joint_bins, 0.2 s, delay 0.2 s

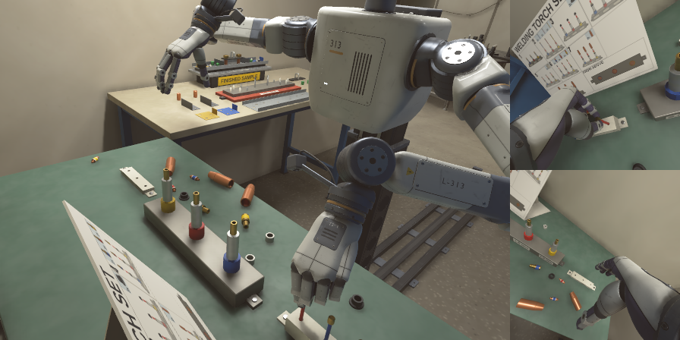R joints 79 73 -57 138 71 -90 61, 430 -260 262, 0 0 -100, 100 0 0, 96, tips 15 -12 123, 21 106 124, 4 106 125, -13 107 122, -28 104 102. L joints 47 55 -53 114 36 -82 64, 553 280 85, 0 0 -100, -97 -26 0, 0, tips 15 -37 124, 16 -57 126, 6 -44 69, -10 -40 61, -21 -40 55. Torso joints 691. Base. Camera 879 488 502, -60 -64 -48, -75 66 7

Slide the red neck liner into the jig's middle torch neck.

128 128 128 128 128 128 128 255 128 128 128 128 128 128 128 128 128 128 128 128 128 128 128 132 128 130 130 132 123 126 0 128 128 128 128 128 128 128 128 128 128 127 127 128 128 128 128 128 128 128
